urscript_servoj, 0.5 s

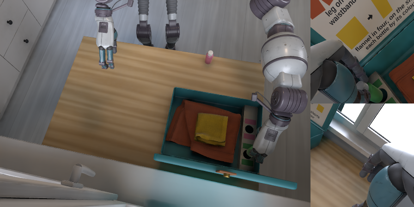R joints 147 54 -121 134 45 -73 98, 657 -180 1008, 18 -3 -98, 98 -12 18, 65, tips 21 16 153, 30 101 155, 6 101 155. L joints 102 35 -58 48 70 -58 -17, 1024 392 913, 4 9 -100, -93 37 -1, 15, tips 22 -38 153, 30 -74 155, 6 -74 154. Torso joints 409. Camera 1217 38 1873, -37 -4 -93, 0 100 -4
servoj([2.5573, 0.9453, -2.1180, 2.3440, 0.7924, -1.2758, 1.7041]) # right
rq_move(116) # right
set_thumb([0.021, 0.016, 0.153]) # right
set_index([0.030, 0.101, 0.155]) # right
set_middle([0.006, 0.101, 0.155]) # right
servoj([1.7812, 0.6150, -1.0184, 0.8416, 1.2233, -1.0158, -0.2990]) # left
rq_move(222) # left
set_thumb([0.022, -0.038, 0.153]) # left
set_index([0.030, -0.074, 0.155]) # left
set_middle([0.006, -0.074, 0.154]) # left
set_torso([0.409])

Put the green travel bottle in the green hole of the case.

set_thumb([0.021, 0.015, 0.153]) # right
servoj([1.7712, 0.5988, -1.0170, 0.8206, 1.2179, -0.9983, -0.3059]) # left
rq_move(254) # left
set_thumb([0.023, -0.050, 0.150]) # left
set_index([0.029, -0.065, 0.152]) # left
set_middle([0.006, -0.071, 0.153]) # left
